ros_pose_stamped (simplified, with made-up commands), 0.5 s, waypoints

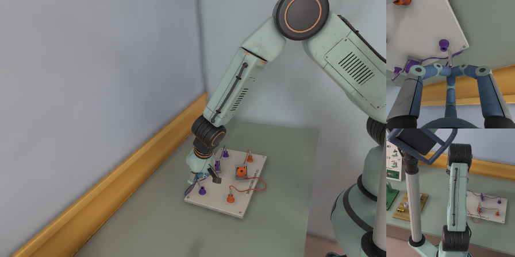R 433 295 898, 41 -5 -91, 56 81 21, 0, tips 0 -7 134, 6 5 134, -6 4 133. Base. Camera -137 689 1460, 72 -51 -47, -62 -78 -10
pose: {position: {x: 0.4325, y: 0.2954, z: 0.8982}, orientation: {x: 0.309, y: 0.928, z: 0.044, w: 0.206}}
gripper: {position: 0.0000}
thumb: {thumb_x: 0.0000, thumb_y: -0.0067, thumb_z: 0.1335}
index: {index_x: 0.0056, index_y: 0.0047, index_z: 0.1338}
middle: {middle_x: -0.0061, middle_y: 0.0043, middle_z: 0.1335}
base: {forward: 0.0000, left: 0.0000, turn_left: 0.000}

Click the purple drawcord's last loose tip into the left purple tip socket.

pose: {position: {x: 0.4423, y: 0.2777, z: 0.8919}, orientation: {x: 0.309, y: 0.928, z: 0.044, w: 0.205}}
gripper: {position: 0.0081}
thumb: {thumb_x: 0.0000, thumb_y: 0.0075, thumb_z: 0.1222}
index: {index_x: -0.0129, index_y: -0.0071, index_z: 0.1157}
middle: {middle_x: 0.0122, middle_y: -0.0069, middle_z: 0.1157}
base: {forward: 0.0000, left: 0.0001, turn_left: 0.000}
